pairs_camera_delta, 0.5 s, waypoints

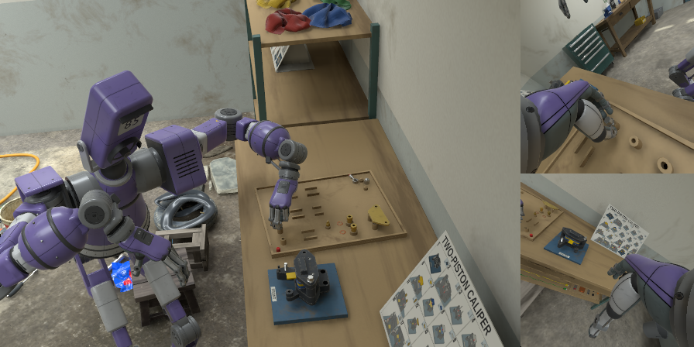R -229 229 1359, 8 83 56, 99 1 -16, 96, tips 15 -12 123, 21 106 124, 4 106 125, -13 107 122. L 59 151 1836, 5 87 50, 35 -48 80, 25, tips 16 -27 124, 23 -67 125, 6 -67 125, -10 -40 66. Base. Camera 2014, -7 -83 -55

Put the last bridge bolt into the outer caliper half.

L: position x=+0 y=+0 z=+0 grip=-15 thumb thumb_x=-1 thumb_y=-8 thumb_z=+0 index index_x=+0 index_y=+9 index_z=+0 middle middle_x=+0 middle_y=+9 middle_z=+0 ring ring_x=+0 ring_y=+0 ring_z=-1 | base forward=+0 left=+0 turn_left=+0.0
